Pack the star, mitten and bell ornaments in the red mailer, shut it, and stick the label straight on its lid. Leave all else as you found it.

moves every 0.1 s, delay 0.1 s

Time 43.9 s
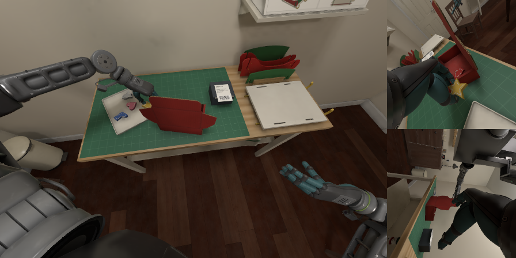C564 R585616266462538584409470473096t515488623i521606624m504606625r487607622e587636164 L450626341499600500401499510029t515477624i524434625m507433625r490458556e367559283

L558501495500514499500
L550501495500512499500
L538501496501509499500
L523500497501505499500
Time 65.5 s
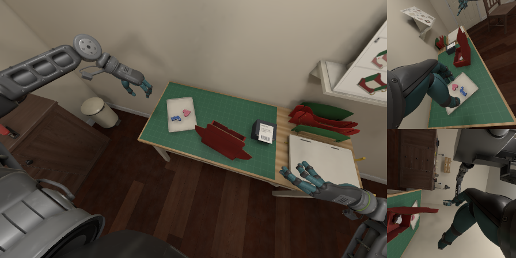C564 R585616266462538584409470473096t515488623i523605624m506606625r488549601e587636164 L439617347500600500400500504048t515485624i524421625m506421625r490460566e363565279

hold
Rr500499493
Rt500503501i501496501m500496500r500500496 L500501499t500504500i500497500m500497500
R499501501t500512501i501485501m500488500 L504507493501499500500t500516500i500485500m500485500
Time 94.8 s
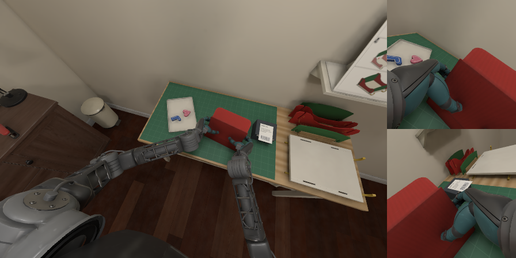C564 R558665314477556579597517516072t514503625i523590626m506590625r490540566e559649184 L527665332581556517532483407072t515497624i524410626m507410625r490460566e410639272

R508492475501500502500t501506500m500496500r500500497e511498476 L474493494498500498500
R508488476502501505500t500498500i501500500m500501500r500500501e512497476 L475488495497499496500
R509480484504501509500t500496500 L482480499495498492500
R508474491506501512500r500500502 L488474501492497489500e483491502
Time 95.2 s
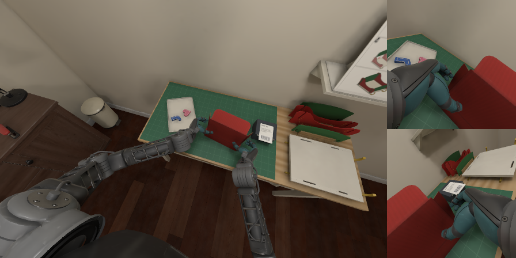C564 R561662305475554580597521516066t515508625i523589626m506587625r490540564e562648174 L518662330583554516532479407071t515497624i524410626m507410625r490460566e400636270

R508472495507502513500 L492471503491497488500e487491503
R507472497507503514500 L493471503490496488500e491494502
R506474500505505516500 L497474503488493488500e499499500
R504477504502508518500 L501478504486490489500e509505501
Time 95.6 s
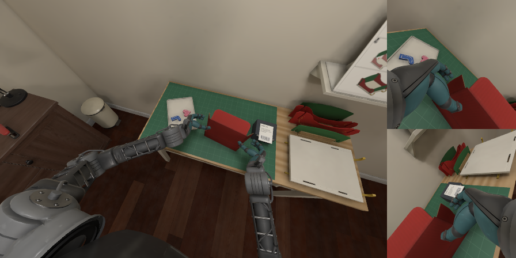C564 R564650302468541585591537516071t515504625i524590626m506590625r490540566e564648171 L514650331590541515531462413071t515497624i524410626m507410625r490460566e394633270

R501483509499512517500 L507484506485487492500e521510502
R499492511496513514500e487503528 L510491506486487496500
R499498508497508508500e496500518 L507496503492492499500
L503500500497497500500
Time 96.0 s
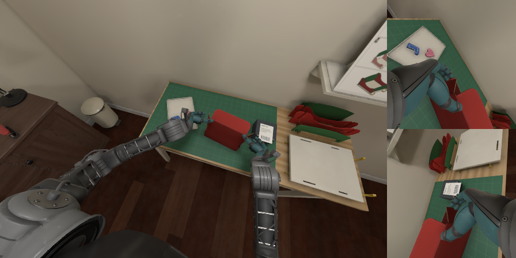C564 R565643305473535590581558502071t515504625i524590626m506590625r490540566e559649179 L516643333591534523539442429071t515497624i524410626m507410625r490460566e402636271

hold
hold
R497501506497506496500e505498513 L505501502502494504500
R494502512495513492500e510495526 L510503503504488508500
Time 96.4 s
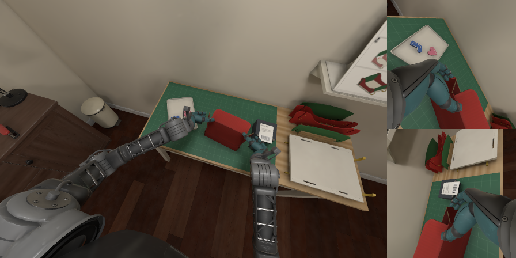C564 R565643306474535590580560500071t515504625i524590626m506590625r490540566e559649181 L516643333591535524541440432071t515497624i524410626m507410625r490460566e404637271

R495502515495514491500e509494531 L513502503505487509500
R495502514496510492500e500496527 L512502503505489508500
R494502513497502496500e498497518 L511502503502497504500
R495502512499496500500e502497509 L511502503500504501500
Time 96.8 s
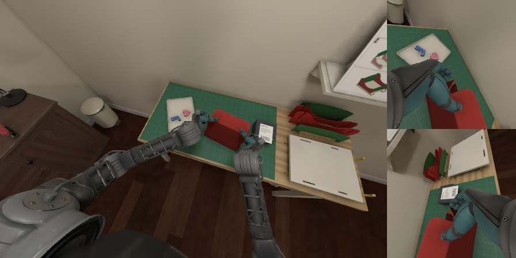C564 R563644311494543590585550482072t515503625i524590626m506590625r490540566e561647192 L520644335581543541559450437071t515497624i524410626m507410625r490460566e416640272

R496502512500494502500 L511501503498506499500
R496502512499495503500 L513502502497505499500
R496502512498497503500 L513502503497503500500
R496503513498498503500 L513502504496502501500
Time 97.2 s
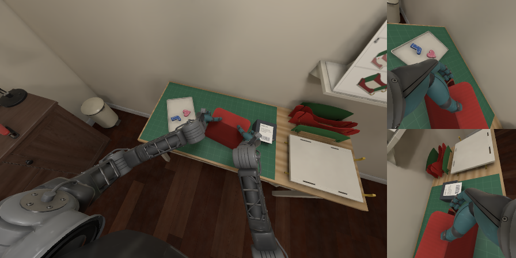C564 R561645316488544589585551486072t515503625i524590626m506591625r490540566e562646196 L525645336583544535555448434072t515497624i524410626m507409625r490460566e419640274

R498504512497500503500t499500500 L511503505495500501500
R499504512496500504500 L510504505495499501500m499501500
R502505511495501504500e503494516 L508505507495499502500
R505506511494501504500e508493516 L507506509494500503500m499502500
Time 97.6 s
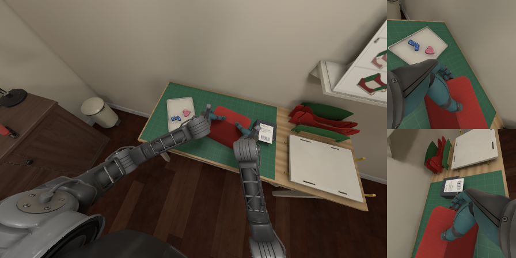C564 R560646321485547587583554485073t515503625i524590626m507591625r490540566e560645202 L530646338582547532556445437072t515496624i524410626m507409625r490460566e425639276

R506507510494501504500e509492515 L506507510494500503500
R505507510495500504500e508492513 L505508510494500503500
R506508509495499504500m500498501e506493511 L505508509494501502500m500502501
R506508507495498504500t498501500 L503508509494502502500
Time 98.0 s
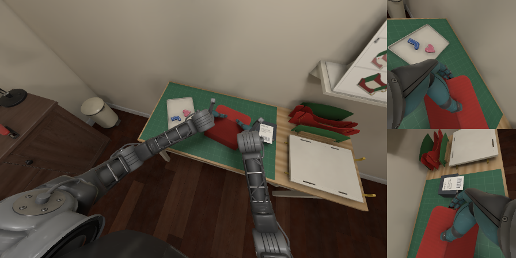C564 R562649325483553583579558480073t516502624i524590626m506591625r490540566e563642208 L533649342580553528558443442072t515497624i524410626m506409625r490460566e431638279

R504506504 L501506505
Rt497503500m499498500 L500503501
L500501499r501500500
Rt497504499 Lt498498500
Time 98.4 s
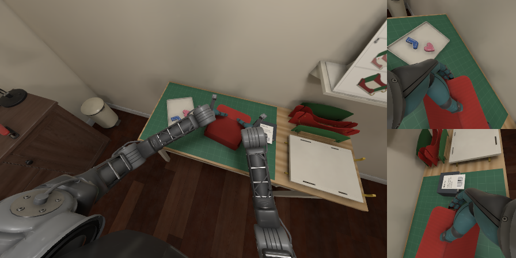C564 R564651328479556580577560478074t516501624i524590626m506590626r490540566e564641210 L533651344580556523558440445073t516498624i524410626m506410626r490460566e433637280

R500502500t497505499m500499499 L500501500
R502506502498500502500t497505500e508496503 L501506504497500500500t497498500
R506510505497501504500t496505500e514492506 L502510508495499500500m500501499
R509514506497502505500e509494506 L503513510494498500500t497497500r499500500
